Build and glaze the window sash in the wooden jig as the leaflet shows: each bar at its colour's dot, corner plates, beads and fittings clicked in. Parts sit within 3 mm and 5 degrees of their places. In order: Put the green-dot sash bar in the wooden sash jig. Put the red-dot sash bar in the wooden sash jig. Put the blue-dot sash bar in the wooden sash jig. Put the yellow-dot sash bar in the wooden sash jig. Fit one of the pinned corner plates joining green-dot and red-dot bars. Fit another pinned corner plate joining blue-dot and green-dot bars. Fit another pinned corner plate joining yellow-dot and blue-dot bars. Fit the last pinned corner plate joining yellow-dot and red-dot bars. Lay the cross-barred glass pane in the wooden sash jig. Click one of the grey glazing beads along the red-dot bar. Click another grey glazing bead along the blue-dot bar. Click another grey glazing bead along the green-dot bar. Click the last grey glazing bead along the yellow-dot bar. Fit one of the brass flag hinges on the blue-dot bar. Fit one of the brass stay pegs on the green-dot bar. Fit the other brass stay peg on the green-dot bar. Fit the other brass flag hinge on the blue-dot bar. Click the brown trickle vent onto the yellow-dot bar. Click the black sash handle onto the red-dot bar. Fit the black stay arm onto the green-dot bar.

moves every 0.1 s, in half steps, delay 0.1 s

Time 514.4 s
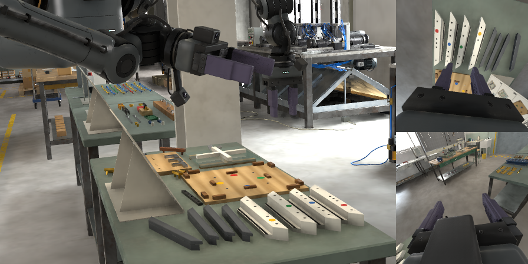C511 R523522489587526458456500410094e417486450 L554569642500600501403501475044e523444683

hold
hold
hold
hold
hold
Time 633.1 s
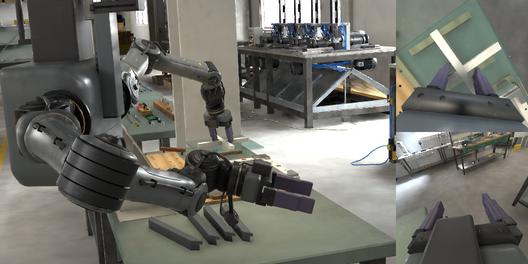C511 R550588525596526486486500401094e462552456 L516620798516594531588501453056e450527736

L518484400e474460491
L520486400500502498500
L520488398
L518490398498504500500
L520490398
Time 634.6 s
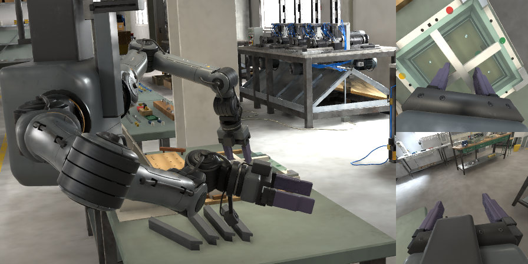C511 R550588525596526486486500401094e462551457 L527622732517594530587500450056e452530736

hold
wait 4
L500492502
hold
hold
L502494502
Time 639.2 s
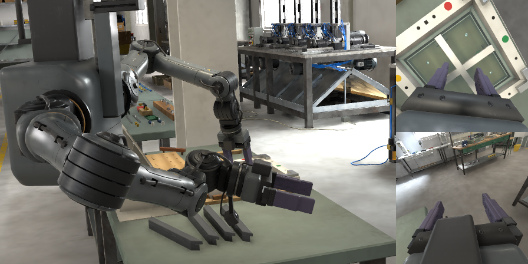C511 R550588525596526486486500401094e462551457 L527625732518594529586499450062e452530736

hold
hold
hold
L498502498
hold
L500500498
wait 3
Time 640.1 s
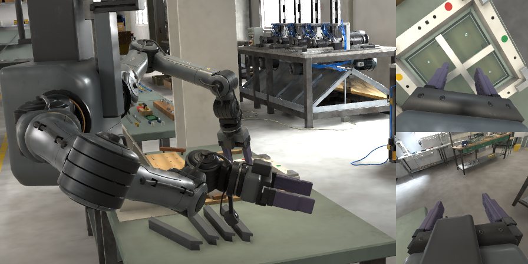C511 R550588525596526486486500401094e462551457 L527624731518594529586499450062e452530736

R500498500 L500502500
R500494500e500492500 Le502498502
R500488500e502484502 Le504494501
R500480500e502478500 Le504490501
R500476500e500476500 L500502500e507488503
R500470500e500470500 Le507486503
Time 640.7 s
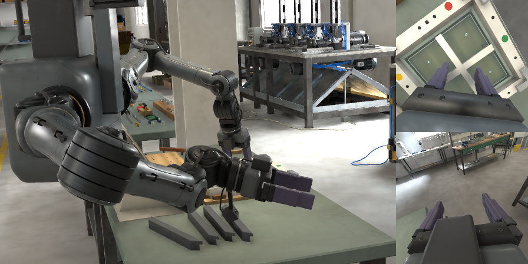C511 R550585525596526486486500401094e462548457 L527624731517594529586500450062e453529736

R500466500e500466500 Le507484503
R502462500e500462500 Le509484502
R500460500e500460500 Le509484502
R500460500e498462498 Le509484502
R500460500e496464499 Le506484501
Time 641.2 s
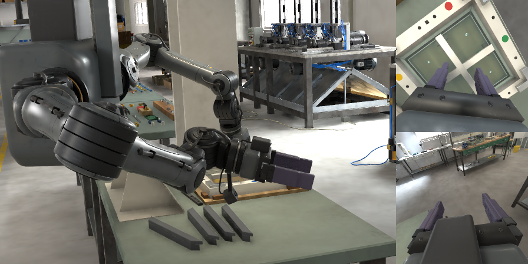C511 R550576525596526486486500401094e462539457 L527625731517594529586500450062e455525737

R500460500e498464498 Le506486501
R500460500e500460500 Le506486501
R500464500e505456503 Le506486501
R500468500e505462503 L500498500e506486501
R500472500e502472502 Le504490499
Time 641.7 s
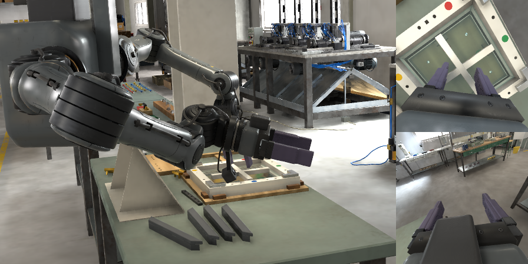C511 R550565525596526486486500401094e462528456 L527625731517594529586499450062e457521737

R500478500e500478500 Le502492500
R500484500e500484500
R500490500e500490500
R500496500
hold
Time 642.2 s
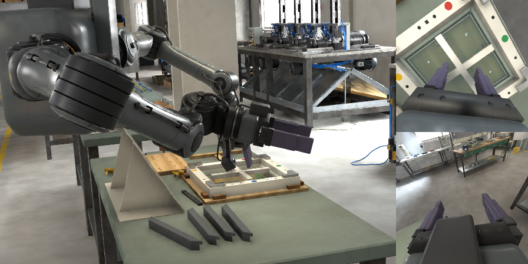C511 R550559525596526486486500401094e462522457 L527625731518594529586499450062e458519737

hold
L494490473499516504500
L488484443496534511474
L486486421495548515500
L484492409493556516500
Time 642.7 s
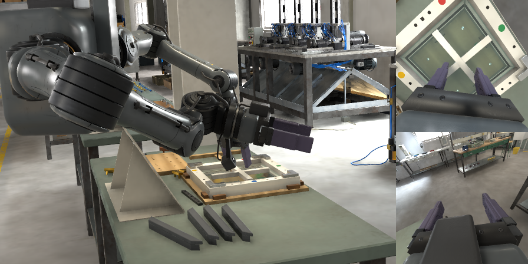C511 R550559525596526486486500401094e462522457 L525623726517595526579502439062e457518737

L482496404493560514500
L482496404492562512500
L482496404492562512500
L482498404494562509500
L482500402493562506500
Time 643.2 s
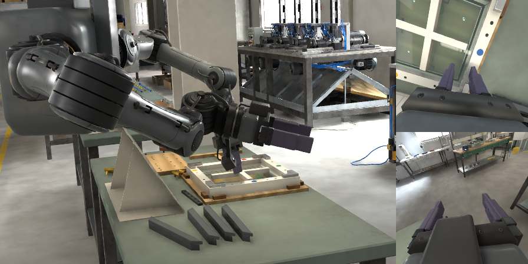C511 R550559525596526486486500401094e462522456 L520621700515598510533505406036e459523737

L482500404491562504500
L482500404491562504500
L482500404492562502500
L482502404492564500500
L482504404491562498500e528550478
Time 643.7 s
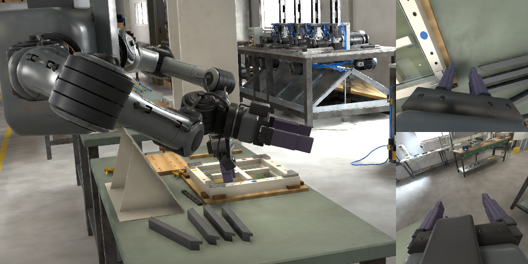C511 R550559525596526486486500401094e462522457 L515621673513599495474498403036e464537734

L482504404491562494500e530538478
L482504404488562492500e534530475
L482504404490562492500e535538472
L482506404490560490500e535538470
L484508409489556488500e531532471
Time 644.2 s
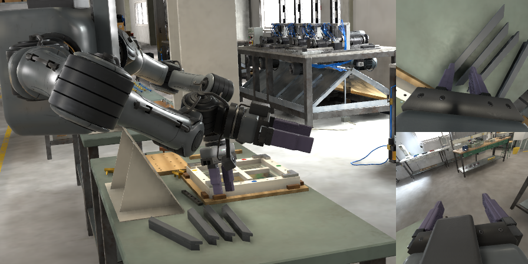C511 R550559525596526486486500401094e462522457 L510622646511597479424494436036e472549727

L484510420489552488500e525532470
L488510439492540491500
L492508459494524493500
L498504480497512496500
L499502496
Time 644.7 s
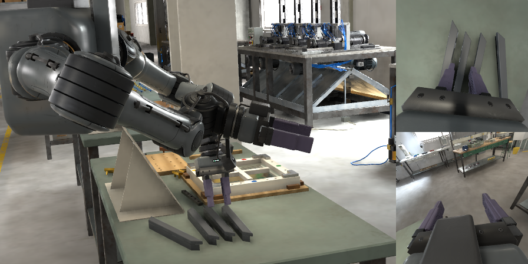C511 R550559525596526486486500401094e462522457 L506625627508594467404499473036e478557720

hold
hold
L498518502500500498500
L499536504
L497540505
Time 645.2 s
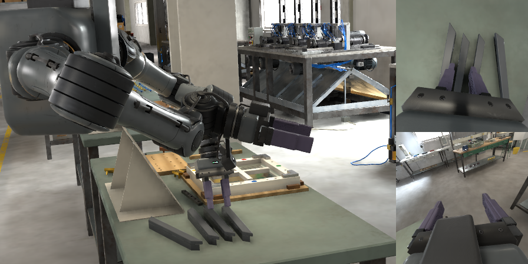C511 R550559525596526486486500401094e462522457 L506628627509594467403500475036e477559720

L498536502
L500526502
L500516500
hold
L500502500
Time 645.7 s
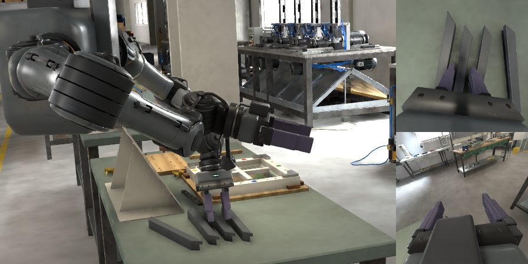C511 R550559525596526486486500401094e462522457 L506635627509594467403500475036e475561720

hold
L500500500500500500464
hold
hold
hold
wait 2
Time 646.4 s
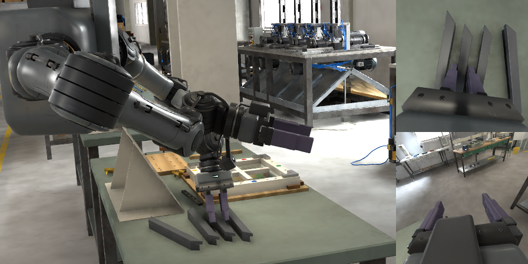C511 R550559525596526486486500401094e462522457 L506635627509594467403500475022e475561720

hold
hold
L500486500
L500460500
L500446502
L500452502
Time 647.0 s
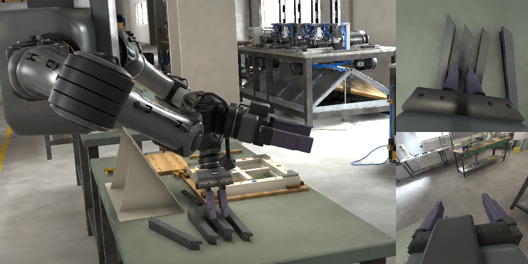C511 R550559525596526486486500401094e462522457 L506631627509594467403500475021e476559720

L500468500
hold
L500498500
hold
hold
L504492528502492502500
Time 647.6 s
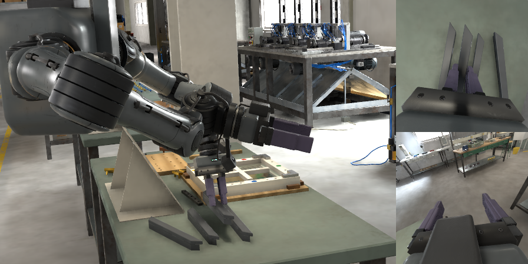C511 R550559525596526486486500401094e462522457 L506624627509594467403500475021e478557720

L508486558503482504500
L511484583503472504500
L514486599505466503500
L515488605505466505500
L513488605505466505500
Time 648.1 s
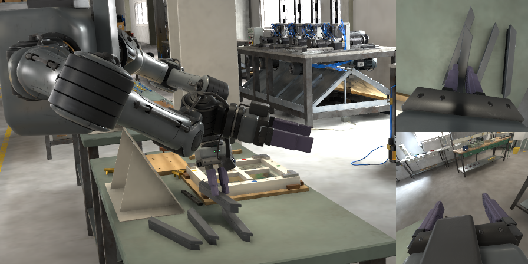C511 R550559525596526487486500401094e462522457 L509620647513595472412498453021e467539732

L513490605505464503500
L515492605504464501500
L516492607504464501500
L514492607504464501500
L513494605502464500500
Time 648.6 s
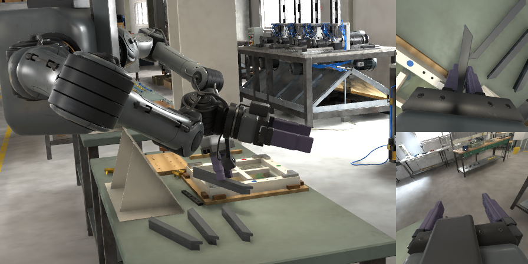C511 R550559525596526487486500401094e462522457 L513618673518597481430499429021e457519737

L513494605502464500500
L515494605502464500500
L515494605502464498500
L514496607502462498500e477470497
L514496607502462498500
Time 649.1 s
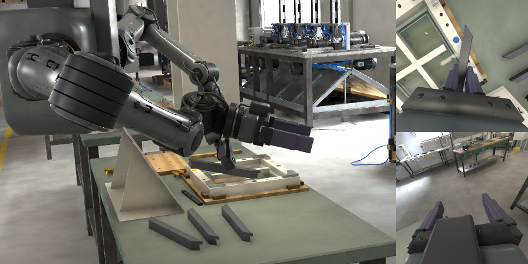C511 R550559525596526487486500401094e462522457 L517617702523597490458500409021e449502736

L515496605501464496500
L513496605501464496500
L513498605501464496500
L514500607501464494500
L513502605501464494500
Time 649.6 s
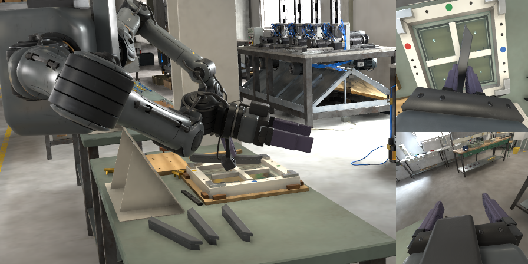C511 R550559525596526487486500401094e462522457 L521616732528596499492501400021e446498736

L513502603501466494500
L513504591499470494500
L509508576499474494500
L507516545501484496500
L502520518502494498500
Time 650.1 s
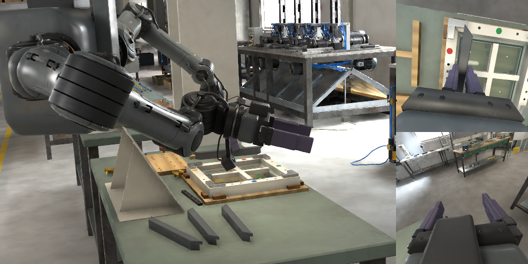C511 R550559525596526487486500401094e462522457 L525617758533594507523500403021e447502737

hold
L500502500
hold
hold
hold
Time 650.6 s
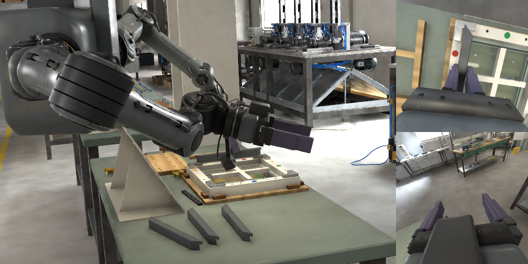C511 R550559525596526486486500401094e462522457 L525620760534594509525500403021e448504737

L500504498
L502510498498500502500
L502512500
L502510500
L500512500
L498512500
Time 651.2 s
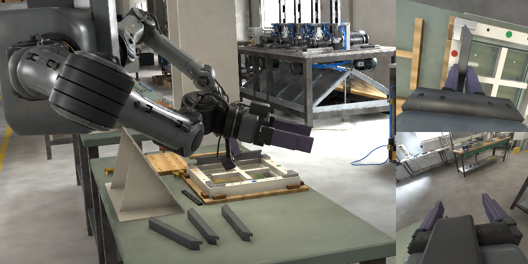C511 R550559525596526486486500401094e462522457 L525622760533594508525500403021e449506737

L500510500
L500510500
L500510500
L500512500
L498512498
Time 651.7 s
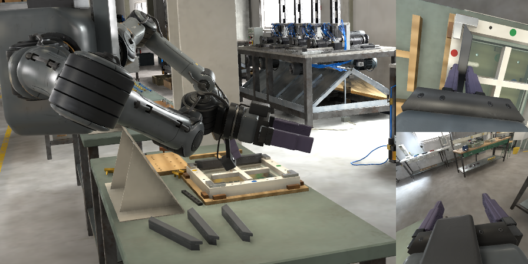C511 R550559525596526486486500401094e462522457 L525625760533594508525500403021e450508737

L498510498
L498510500
L498510500
L499514494
L496518493
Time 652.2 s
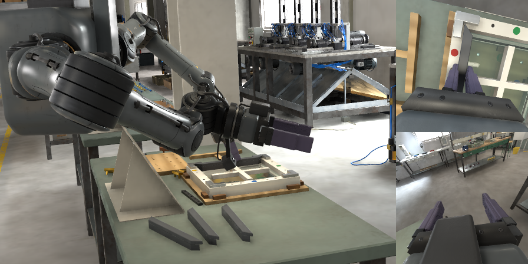C511 R550559526596526486486500401094e462522457 L525627760533594508525500403021e451509738

L496522491
L494528489
L494532489
L493534487
L491540486
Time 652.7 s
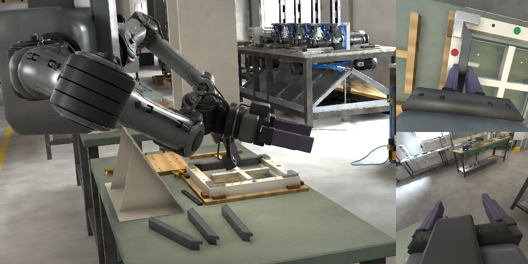C511 R550559526596526487486500401094e462522457 L525627760533594509525500403021e451509738

L499504494
L499504494498500502500
hold
hold
hold
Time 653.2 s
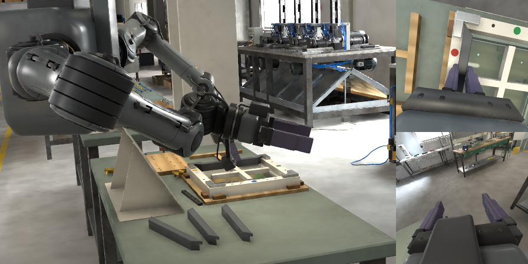C511 R550559526596526486486500401094e462522457 L525628760534594509525500403021e450509738

hold
L500500498500500500500
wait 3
L500500500
hold
hold
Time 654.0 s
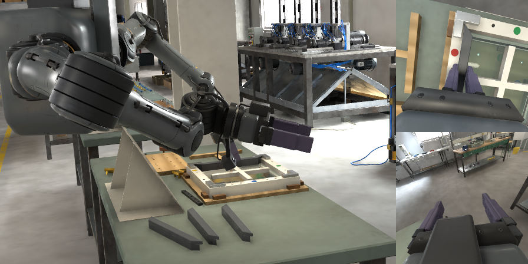C511 R550559525596526486486500401094e462522457 L525628760534594509525500403021e450509738

hold
L500500500500500500510
L500500500500500500509
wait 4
L500496498
L499476496498498502500
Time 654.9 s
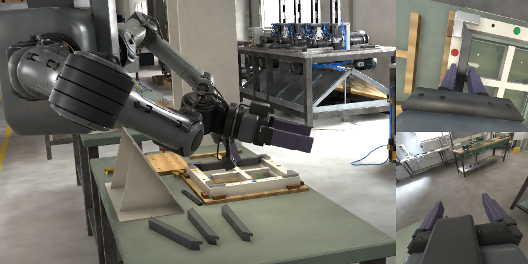C511 R550559525596526486486500401094e462522457 L525627760534594509525500403030e450509738

L499460484496494503506
L497466447490484502500
L496482411484472503500
L495492395483466506500
L493496395483466506500
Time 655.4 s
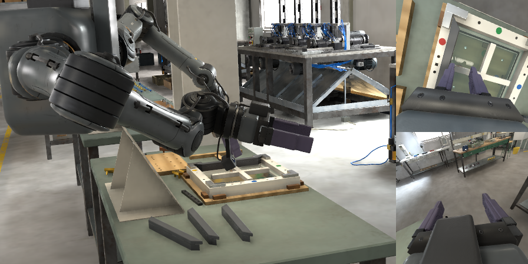C511 R550559525596526486486500401094e462522457 L524620746530595506540493409036e448503737

L493498395483466506500
L492500393483464508500
L494500393483464508500
L495502395483466508500
L493502395485466507500
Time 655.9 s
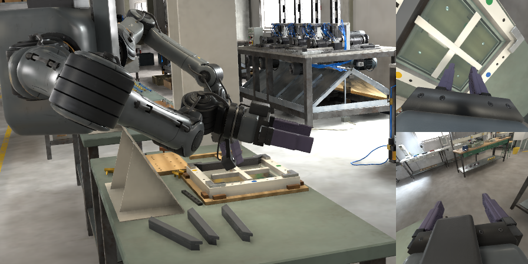C511 R550559525596526486486500401094e462522457 L522620717523597500569483429036e449506737

L493504395486464509500
L495504395486464509500
L495504397487464509500
L495504405489468508500
L495504417489472508500
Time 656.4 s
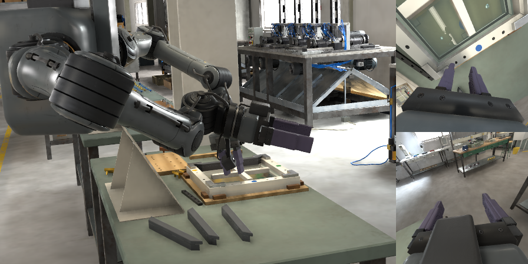C511 R550559525596526486486500401094e462522457 L520621689517598494589482458036e457519737

L496504440493480507500
L496502460495486505500
L498502482
L499500496
hold
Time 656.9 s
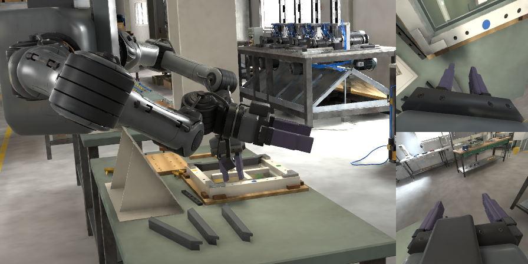C511 R550559525596526486486500401094e462522457 L519621677513599491595485472036e463530735

L500500500
hold
Le506492499
hold
hold
Le504490501
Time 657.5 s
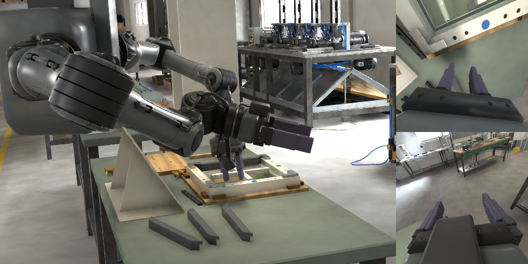C511 R550559525596526486486500401094e462522457 L519621677513599491595485472036e464529735

hold
hold
Le504492501
hold
hold
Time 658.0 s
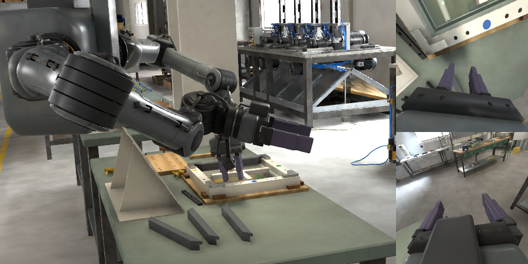C511 R550559525596526486486500401094e462522457 L519621677513599491595485472036e465527735

Le504492501
hold
Le504492501
hold
Le506492501
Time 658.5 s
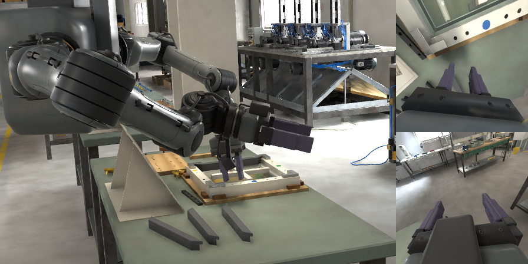C511 R550559525596526486486500401094e463521457 L519621677513599491595485472036e466525735

Re495508497
Le506490501
Re498502498
Re496504499 Le506486499
hold
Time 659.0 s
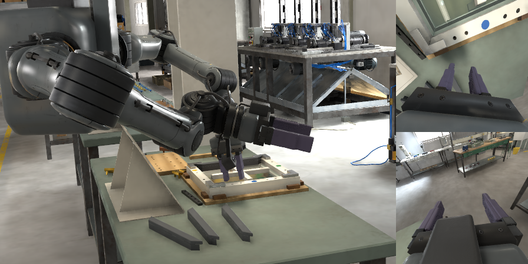C511 R550559525596526486486500401094e462522457 L519621677513599491595485472036e467522735

Le508486500
hold
hold
hold
hold
hold
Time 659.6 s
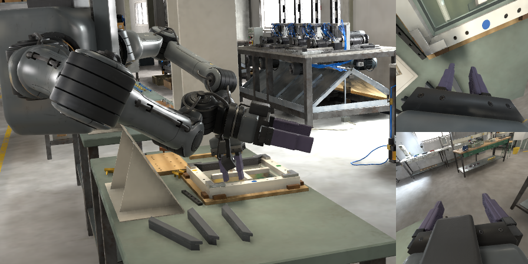C511 R550559525596526486486500401094e463522457 L519621677513599491595485472036e468520734

L497500474498490502500
L495502444495480505500
L495506417493474507500
L493508406492468510500
L493508397490466510500
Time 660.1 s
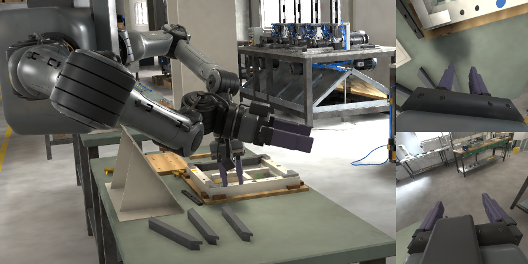C511 R550559525596526486486500401094e463522457 L518622663510599490599488488036e478519730

L494510399490466510500
L494512409492468512500
L494512422492472510500
L496510442493480507500
L496508462497486505500
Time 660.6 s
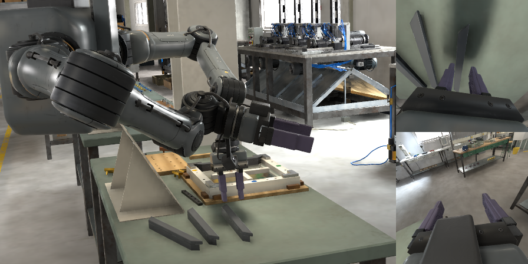C511 R550559525596526486486500401094e463522457 L516625639505599484598498518036e499521715

L498504482
hold
hold
hold
hold
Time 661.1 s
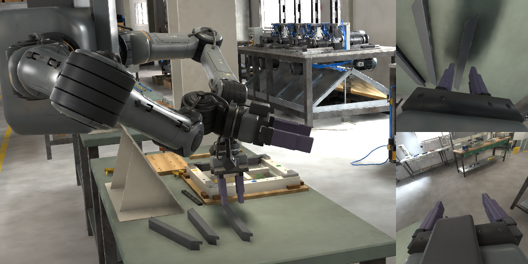C511 R550559525596526486486500401094e463522457 L516626635504599484598500522036e503522711

L500520498
L500536498498498500500
L500540498
L500534500
L502524500
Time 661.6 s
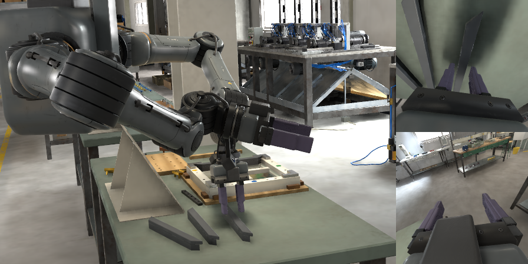C511 R550559525596526486486500401094e463522457 L516633635504598483597500523036e503526711

L500514500
L500508500
hold
hold
L500498500500500500464
hold
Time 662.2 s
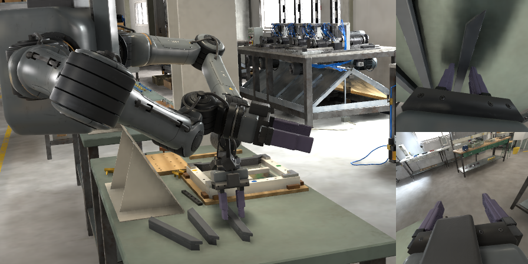C511 R550559525596526486486500401094e463522457 L516636635504598483597500523036e503528710

hold
hold
hold
hold
L500496500
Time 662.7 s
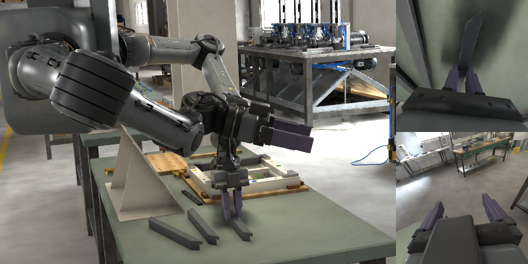C511 R550559525596526486486500401094e463522457 L516636635504598483597500523021e503528710

L500474500
L502450500
L502448502e497468505
L500458500
L500476500
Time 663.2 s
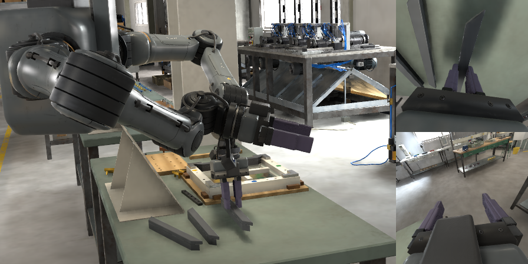C511 R550559525596526486486500401094e462522457 L516626635504598483597500523021e502522712

hold
L500500500
hold
L501498504502502500500
L507490525502516500500
L516480550502532500500
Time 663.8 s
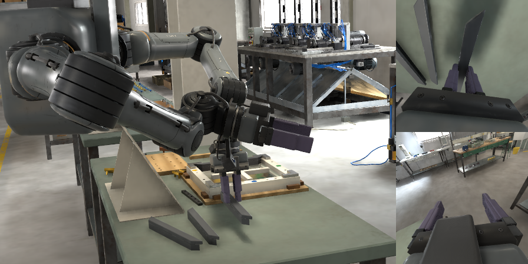C511 R550559525596526486486500401094e462522457 L516624635504599483597500522021e502522712

L523478575504546499500
L529480592506558499500
L530482598506562501500
L531486600504564501500e462484526
L531488600502564500500e467486519
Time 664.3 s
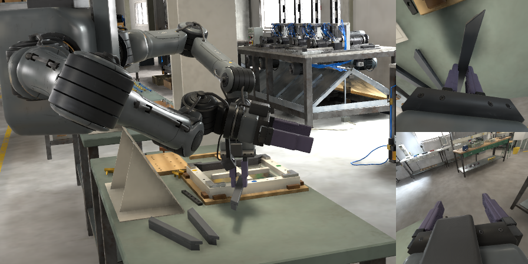C511 R550559525596526487486500401094e462522457 L522619656497599487597499477021e491518722

L531488600502564500500e473492516
L531492600502564502500e484492509
L531494600500564502500e493490504
L530496598498564502500
L530498596498562502500
